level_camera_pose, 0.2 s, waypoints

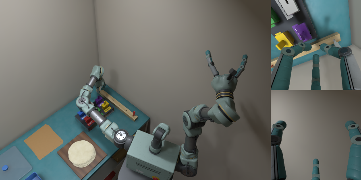R 400 551 638, 16 -18 97, 90 44 -6, 142, tips 0 -82 147, 71 41 147, -71 41 147. L -213 1348 1126, -3 100 7, -82 -7 56, 25, tips 0 20 147, 18 -10 146, -18 -10 147. Base. Camera 1533, 5 76 64, 100 -7 0
R600638409516482597590544494142t500500500i500500500m500500500 L447837532497600507418493556025t500500500i500500500m500500500 B500500500

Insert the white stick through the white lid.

L447837541496599512444487582025
